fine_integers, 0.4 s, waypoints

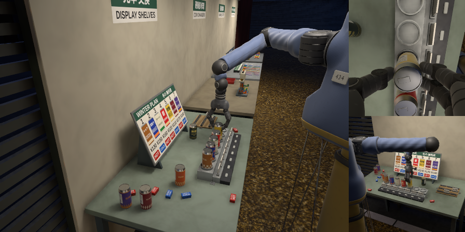R 264 -671 163, 0 -1 -100, -75 66 -1, 42, tips 0 -33 176, 15 31 178, -15 32 178. Base. Camera 997 533 797, -32 -87 -38, -94 35 -1
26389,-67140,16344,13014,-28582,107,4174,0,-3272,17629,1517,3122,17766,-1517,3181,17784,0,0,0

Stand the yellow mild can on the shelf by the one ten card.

26448,-67096,15360,13019,-28589,118,2714,0,-2439,17377,1517,2463,17591,-1517,2508,17655,-3,3,0
